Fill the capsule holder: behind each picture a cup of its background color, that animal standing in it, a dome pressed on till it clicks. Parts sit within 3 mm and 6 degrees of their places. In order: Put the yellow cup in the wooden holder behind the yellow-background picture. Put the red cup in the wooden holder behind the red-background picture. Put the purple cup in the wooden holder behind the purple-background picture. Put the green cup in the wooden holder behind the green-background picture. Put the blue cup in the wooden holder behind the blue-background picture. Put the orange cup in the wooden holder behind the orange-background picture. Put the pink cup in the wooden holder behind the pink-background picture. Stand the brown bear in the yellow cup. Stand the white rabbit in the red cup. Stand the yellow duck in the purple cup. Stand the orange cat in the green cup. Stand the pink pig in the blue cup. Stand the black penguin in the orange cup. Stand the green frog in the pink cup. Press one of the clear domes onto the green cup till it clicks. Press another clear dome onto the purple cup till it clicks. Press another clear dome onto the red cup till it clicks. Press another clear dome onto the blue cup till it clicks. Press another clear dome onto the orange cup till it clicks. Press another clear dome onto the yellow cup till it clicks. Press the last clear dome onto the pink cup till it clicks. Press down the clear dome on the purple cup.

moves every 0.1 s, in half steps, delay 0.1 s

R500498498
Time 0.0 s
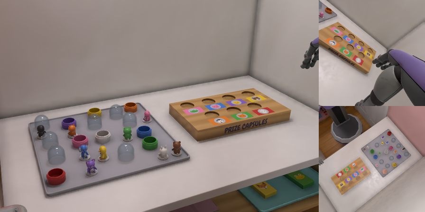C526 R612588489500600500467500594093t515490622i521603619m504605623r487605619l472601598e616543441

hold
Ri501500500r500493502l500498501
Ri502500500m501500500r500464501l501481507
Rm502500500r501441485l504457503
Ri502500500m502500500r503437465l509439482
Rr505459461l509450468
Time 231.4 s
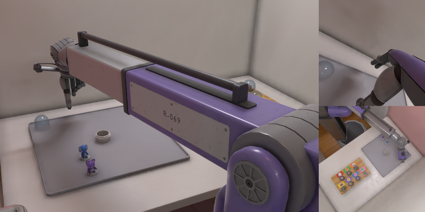C526 R420627524500600500484500599086t515497622i524598621m506598623r491532578l482533570e445575478

R403510471500496500500
R414518475500496502500
R443522483500496502500
R469522489
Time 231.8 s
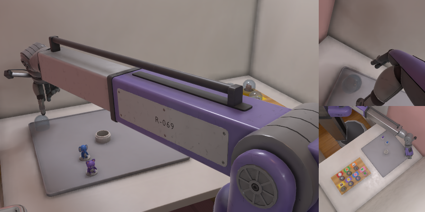C526 R400630519500600500482500598086t515497622i524598621m506598623r491532578l482533570e428577474

R490514494
hold
hold
hold
hold
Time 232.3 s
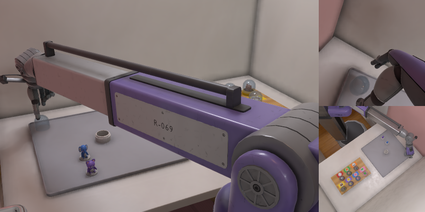C526 R398632518500600500481500598086t515497622i524598621m506598623r491532578l482533570e424580473

hold
R504498499
R506498499
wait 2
R502496500
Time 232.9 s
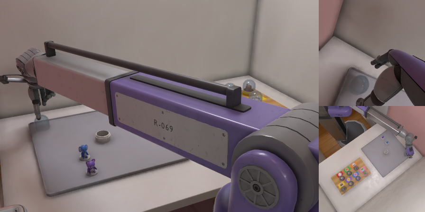C526 R398632518500600500481500598086t515497622i524598621m506598623r491532578l482533570e425580473

hold
R502500500t500502500i500499500m500499500
R501516498t500505500i500496501m500495500
R500536498t500508500i500492502m500492500
R500548498t500510500i500492502m500490500
R500548498t500511500i500491501m500489500
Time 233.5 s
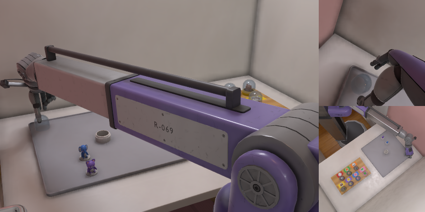C526 R398637518500600500481500598075t515503622i524592622m506593623r491532578l482533570e425583473

R500534498t500510500i500491500m500489500
R500520498t500507500i500490500m500488500
R502508500t500505500i500489500m500489500
Rt500505500i500494500m500495500
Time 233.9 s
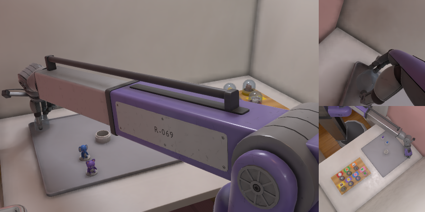C526 R398644517500600500481500598051t515514622i524581623m506579623r491532578l482533570e424590473

Rt500506500i500495500
Rt500498500i500499500m500498499
Rt500501500i500497500m500494499r500499498l501499499
Rt500506498i499495499m500492498r500499496l501499496
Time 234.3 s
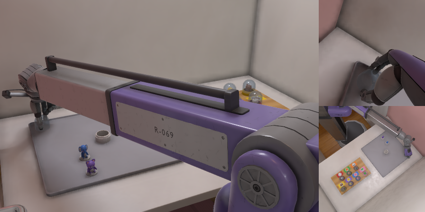C526 R398644518500600500481500598047t515514622i524576623m506576623r491532578l482533570e424591473

Rt500509498l502499496
R502496500t500513498i499493500m500492499r500499496l502500496
R508486500i500493500r500499496l502500496
R521474503m500491498r500499496l501499496
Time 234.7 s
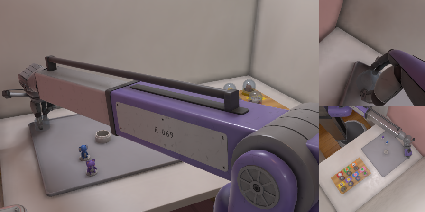C526 R398644518500600500481500598043t516515622i523574623m506574623r492530574l483532565e424590473

R549466509r500499496l501499496
R577464515500502500500r500499496l500499496
R599466520
R608472522t500513498m499493498r500499496l500500497
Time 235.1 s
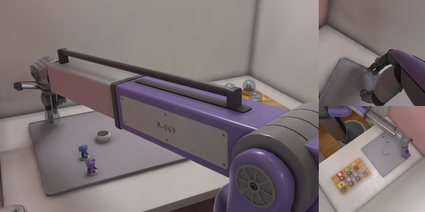C526 R409638520500600500482500598043t515515622i524572623m507573623r492529570l483531560e433586474

R612476523500502500500r500499496
R612478523
R614480522r500500496l501501499
R614480522500502498500
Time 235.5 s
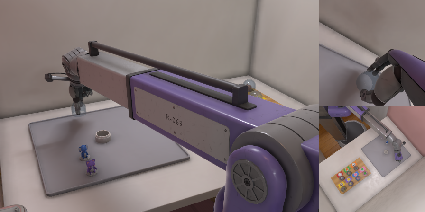C526 R432633525499600500482500598043t515515622i524572623m506573623r492528567l483531558e452581477

R612478523
R612478523
R612478523500502500500
R612478523500504500500
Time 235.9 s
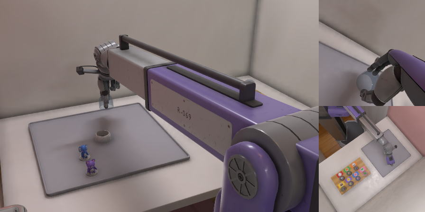C526 R455629530500600500483500599043t515515622i524572623m506573623r492528565l484531557e472578480

R612480523
R612480523
R610480521500502498500
R612478521
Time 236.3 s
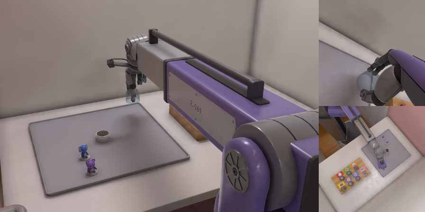C526 R478625534499600500485500599043t515515622i524572623m506573623r492528565l484531557e492574483

R612478521
R612478523500502500500
R612480523
R610482521500502500500
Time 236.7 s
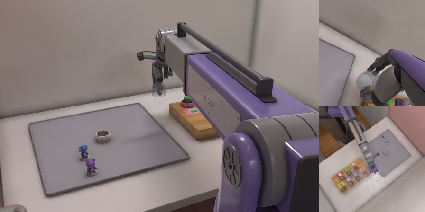C526 R501621539499600500486500599043t515515622i524572623m506573623r492528565l484531557e511571487

R604488521
R595496519501502498500
R569508513
R538516505500502500500
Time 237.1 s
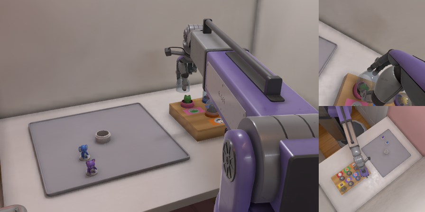C526 R521620544500600500487500599043t515515622i524572623m506573623r492528565l484531557e529569491

R515512503
hold
R500500498
hold
hold
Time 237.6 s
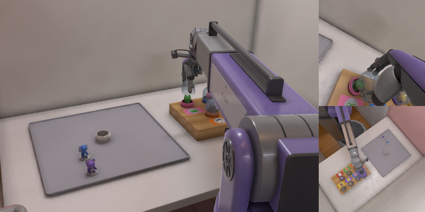C526 R525622544500600500488500599043t515515622i524572623m506573623r492528565l484531557e533571492

hold
hold
R496498499
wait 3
R500516498
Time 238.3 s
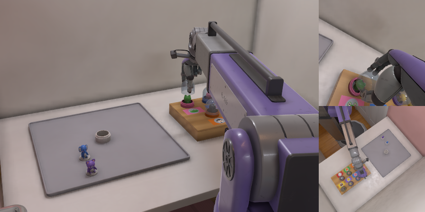C526 R524622544500600500488500599043t515515622i524572623m506573623r492528565l484531557e533571492

R498532499
R498538500
R498532500t501512498i499495499r500501498
R500526498
